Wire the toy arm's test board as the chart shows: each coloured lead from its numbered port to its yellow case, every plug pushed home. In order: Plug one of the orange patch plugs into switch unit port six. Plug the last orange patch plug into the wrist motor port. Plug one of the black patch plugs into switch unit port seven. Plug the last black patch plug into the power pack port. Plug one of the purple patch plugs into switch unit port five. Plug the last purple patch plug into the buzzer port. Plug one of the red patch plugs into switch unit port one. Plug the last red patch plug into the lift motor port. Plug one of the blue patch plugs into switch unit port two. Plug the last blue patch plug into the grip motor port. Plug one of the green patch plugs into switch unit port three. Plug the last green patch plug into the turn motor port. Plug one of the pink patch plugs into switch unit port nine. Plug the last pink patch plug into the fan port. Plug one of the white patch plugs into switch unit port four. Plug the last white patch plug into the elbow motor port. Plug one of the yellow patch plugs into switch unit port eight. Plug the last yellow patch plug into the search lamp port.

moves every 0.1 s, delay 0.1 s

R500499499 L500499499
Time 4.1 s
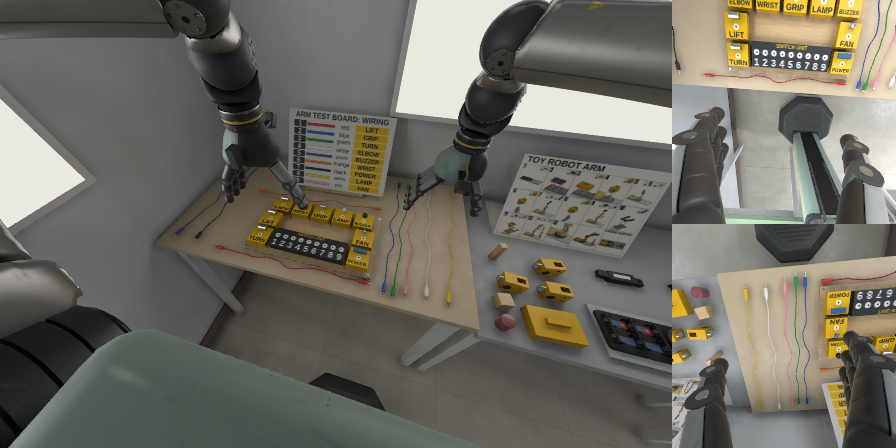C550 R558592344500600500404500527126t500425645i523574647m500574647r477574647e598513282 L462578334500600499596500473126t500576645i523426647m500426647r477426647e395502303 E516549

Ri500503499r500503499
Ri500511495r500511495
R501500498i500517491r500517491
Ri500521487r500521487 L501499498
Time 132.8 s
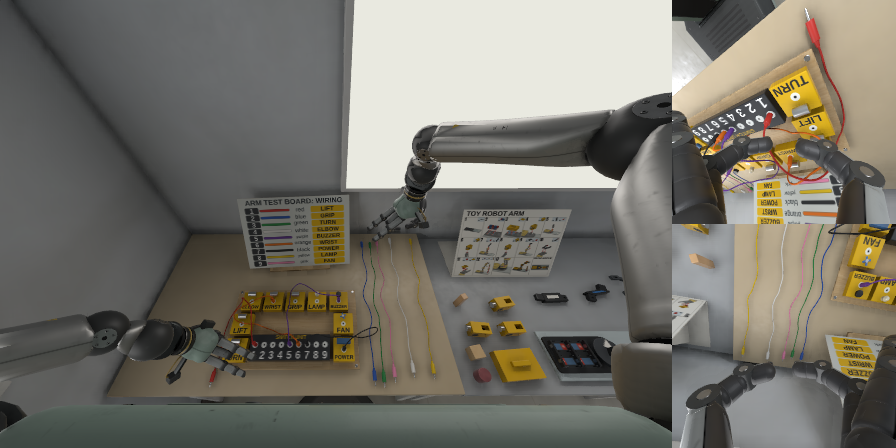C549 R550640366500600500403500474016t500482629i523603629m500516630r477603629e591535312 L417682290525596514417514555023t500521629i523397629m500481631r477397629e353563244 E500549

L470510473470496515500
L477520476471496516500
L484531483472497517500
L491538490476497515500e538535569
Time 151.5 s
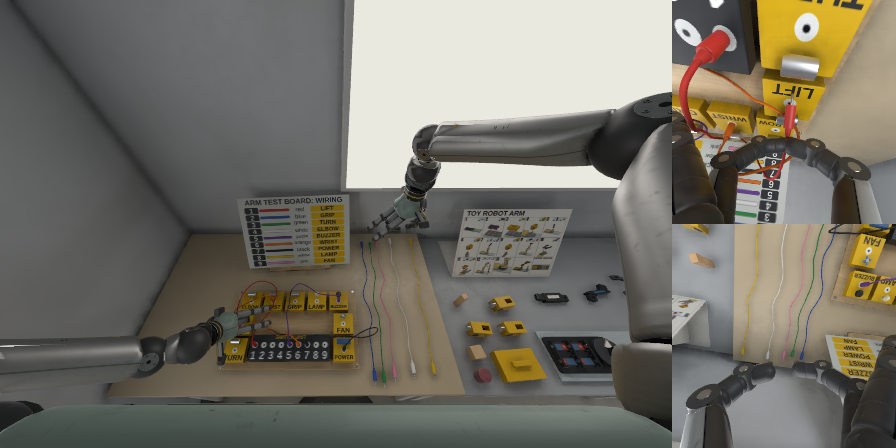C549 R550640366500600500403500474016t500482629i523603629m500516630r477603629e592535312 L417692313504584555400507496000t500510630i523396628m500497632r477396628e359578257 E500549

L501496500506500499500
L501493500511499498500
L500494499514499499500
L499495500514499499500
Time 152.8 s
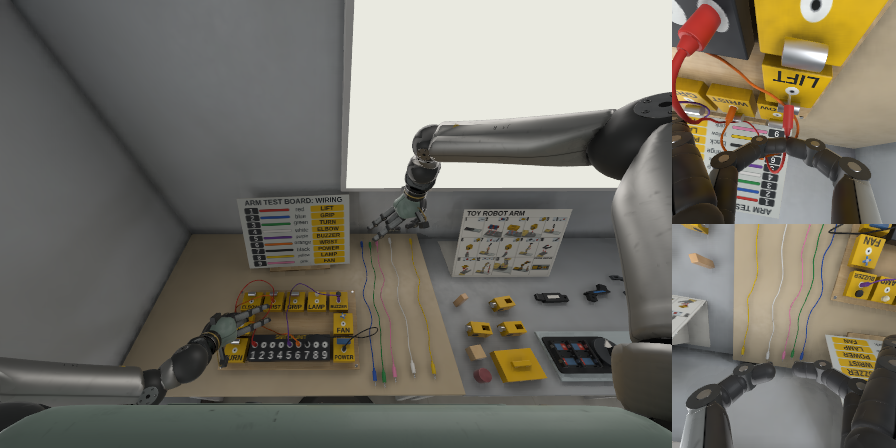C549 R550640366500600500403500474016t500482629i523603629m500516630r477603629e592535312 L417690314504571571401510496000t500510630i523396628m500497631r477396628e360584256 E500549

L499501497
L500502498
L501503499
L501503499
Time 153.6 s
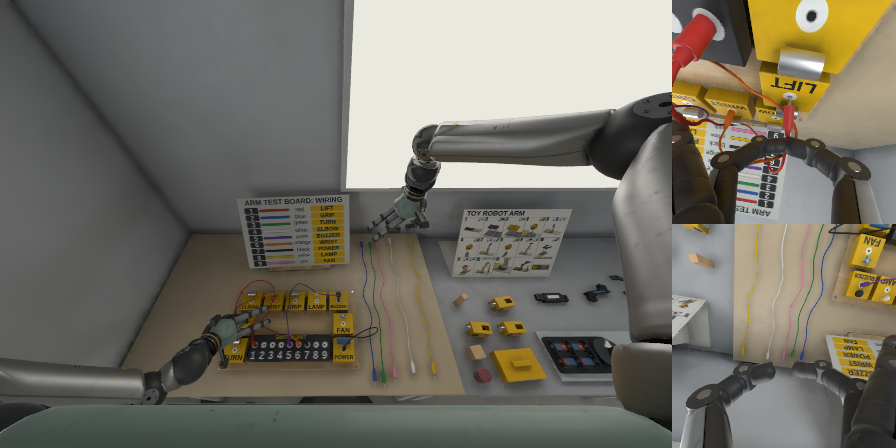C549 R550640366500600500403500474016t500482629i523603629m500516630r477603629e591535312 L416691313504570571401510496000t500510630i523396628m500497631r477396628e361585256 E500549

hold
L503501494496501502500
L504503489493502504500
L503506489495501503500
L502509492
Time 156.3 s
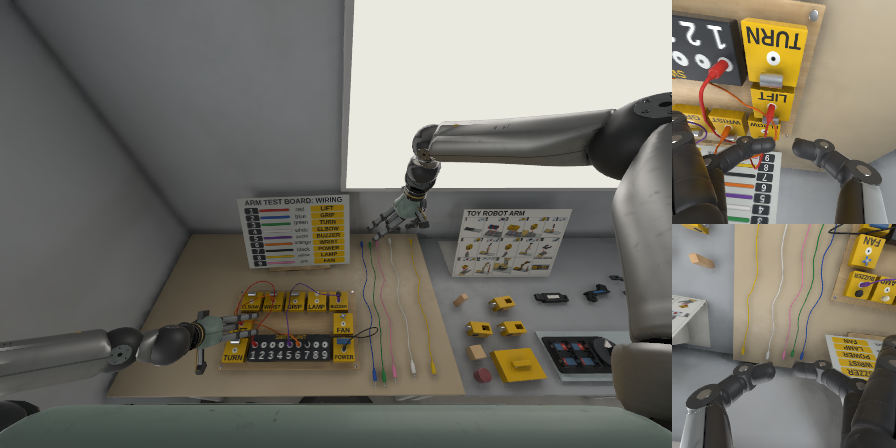C549 R550640366500600500403500474016t500482629i523603629m500516630r477603629e592535312 L410684304503591541400505496017t500518629i523397629m500484631r477397629e354567247 E500549

L489471506485503502500
L500460524490508503500
L511455539493512504500e508496540
L517458545494516504500e513496550
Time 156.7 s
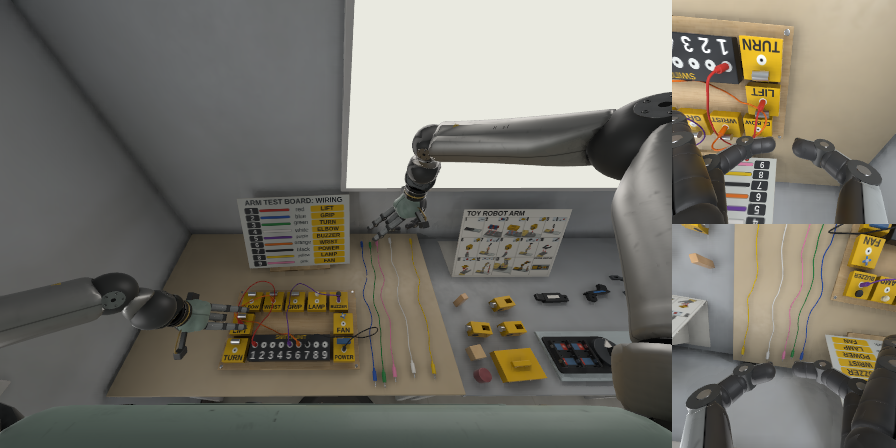C549 R550640366500600500403500474016t500482629i523603629m500516630r477603629e592535312 L406672307502598522400502502016t500518629i523397629m500484631r477397629e354562250 E500549

L521460549495518504500e518494555
L524463549496518504500e521491555
L524464548496518503500
L524464547496519503500e529484552
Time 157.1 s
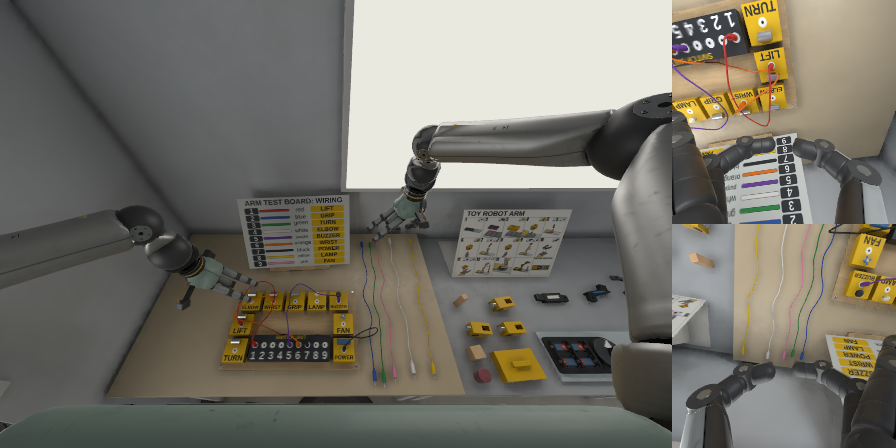C549 R550640365500600500403500474016t500482629i523603629m500516630r477603629e592535311 L413655327502599515404498527016t500518629i523397629m500484631r477397629e360560270 E500549

Re498500501 L525464547496519503500e534470551
L524465547496518502500e541458549
L524464549497518502500e545454544
L523465547497518502500e550458539
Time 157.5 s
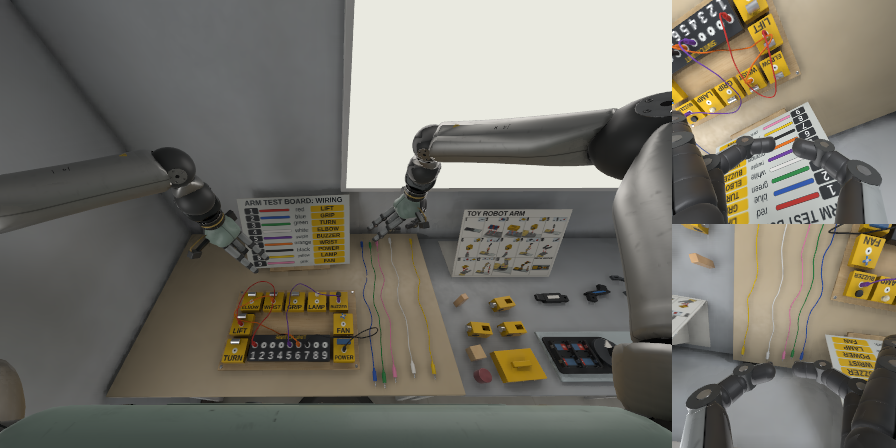C549 R550640365500600500403500474016t500482629i523603629m500516630r477603629e592535311 L423640347502600508415497553016t500518629i523397629m500484631r477397629e374547291 E500549

L523465547497518502500e553467535
L523465547497519501500e557479534
L521469542497516501500e557485529
L518474536498512500500e556485523
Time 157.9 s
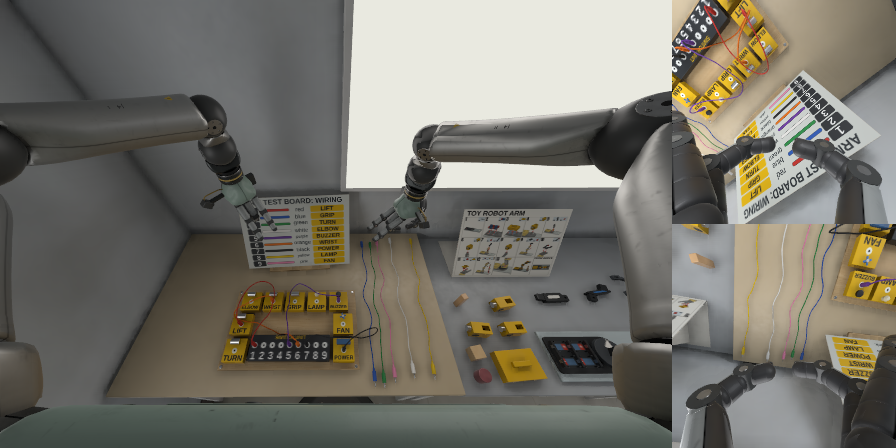C549 R550640365500600500403500474016t500482629i523603629m500516630r477603629e591535311 L432626368501600502433499574016t500518629i523397629m500484631r477397629e395532306 E500549

L512481524499508500500e542489514
L505490510
hold
hold
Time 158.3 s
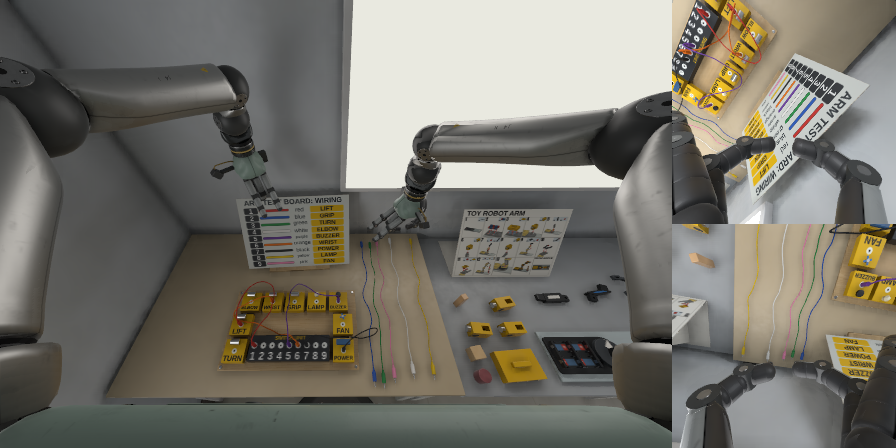C549 R550640365500600500403500474016t500482629i523603629m500516630r477603629e591535311 L438618380501600499443501582016t500518629i523397629m500484631r477397629e410527311 E500549

hold
hold
hold
hold
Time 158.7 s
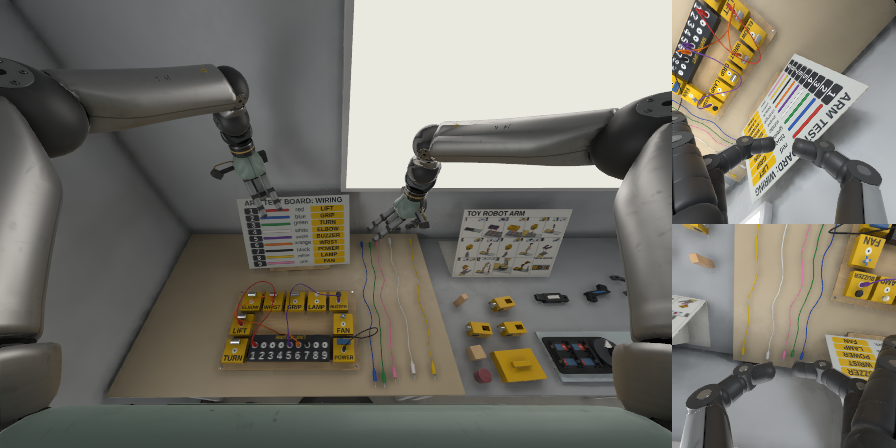C549 R550640365500600500403500474016t500482629i523603629m500516630r477603629e592535311 L438618380501600500443501582016t500518629i523397629m500484631r477397629e411527312 E500549

B500501500
B500508500
B500520500
B500533500
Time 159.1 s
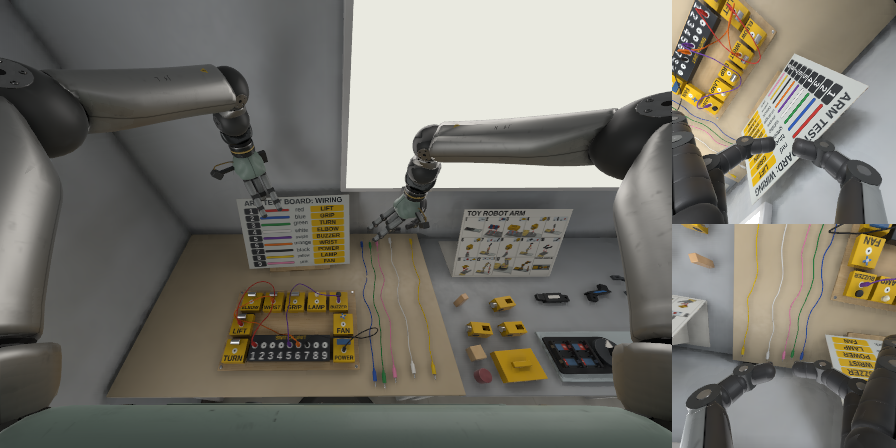C549 R550640365500600500403500474016t500482629i523603629m500516630r477603629e590535311 L437618380501600500443501582016t500518629i523397629m500484631r477397629e409527311 E500549

B500544500
B500553500
B500559499
B500562499
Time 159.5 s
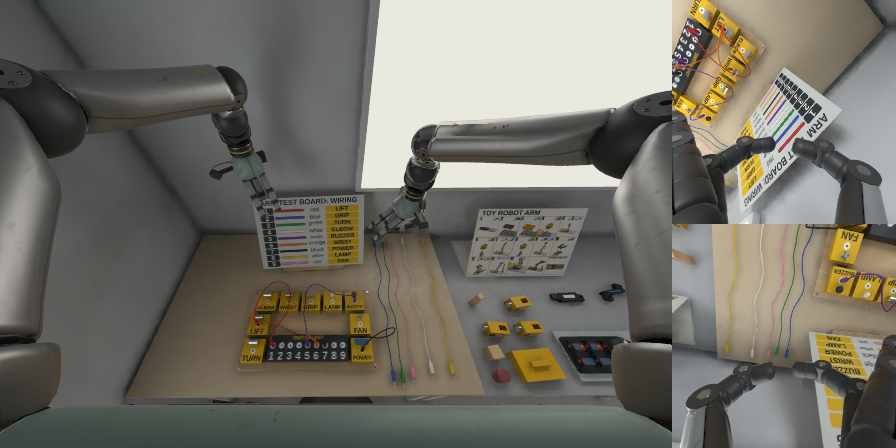C549 R549640365500600500403500474016t500482629i523603629m500516630r477603629e590535311 L437618380501600500443501582016t500518629i523397629m500484631r477397629e409527311 E500549

B499561499
B499556500
B500549500
B500539500
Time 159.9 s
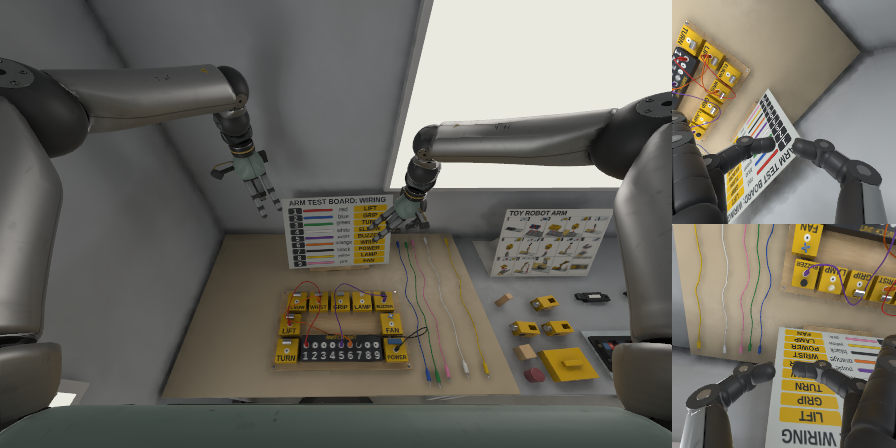C549 R551640365500600500403500474016t500482629i523603629m500516630r477603629e592535311 L438618380501600500443501582016t500518629i523397629m500484631r477397629e411527311 E500549

B500528500
B500515500
hold
hold
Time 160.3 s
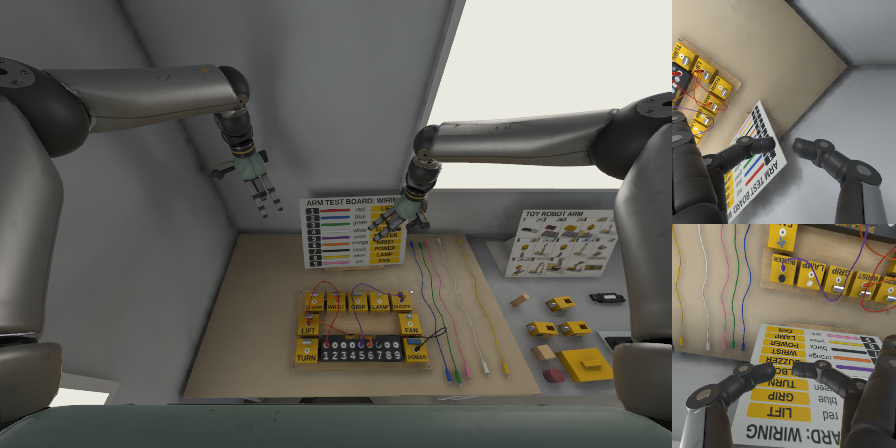C549 R551640365500600500403500474016t500482629i523603629m500516630r477603629e594535311 L439618380502600500443501582016t500518629i523397629m500484631r477397629e413527312 E500549

hold
hold
hold
hold
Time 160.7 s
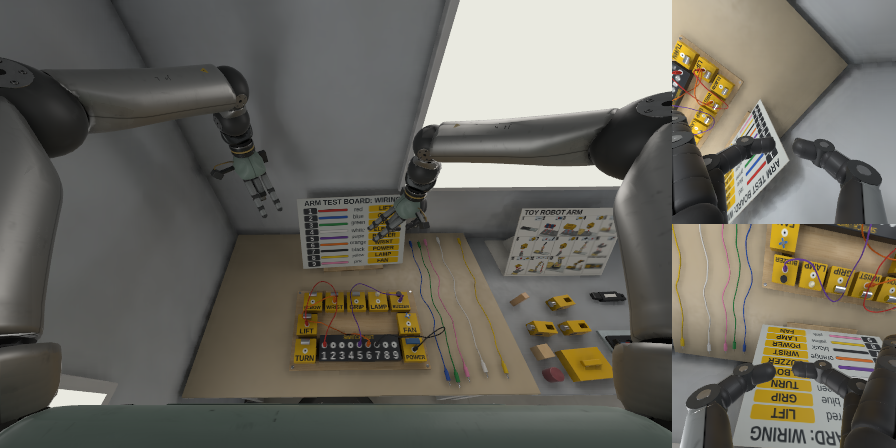C549 R550640365500600500403500474016t500482629i523603629m500516630r477603629e590535311 L437618380501600500443501582016t500518629i523397629m500484631r477397629e409527311 E500549

hold
hold
hold
hold
